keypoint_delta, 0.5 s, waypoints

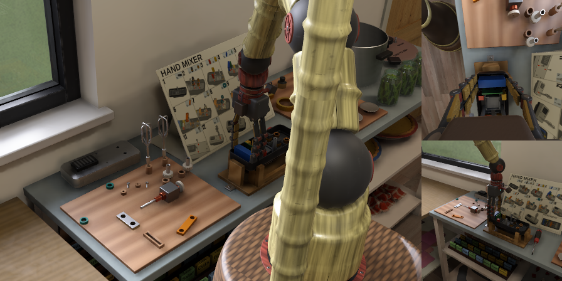R 140 924 1376, 0 100 0, -70 0 72, 73. Base. Camera 1038, 2 55 84, 100 -5 0

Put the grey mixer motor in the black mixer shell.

R498485500499500500501501501 B500500500
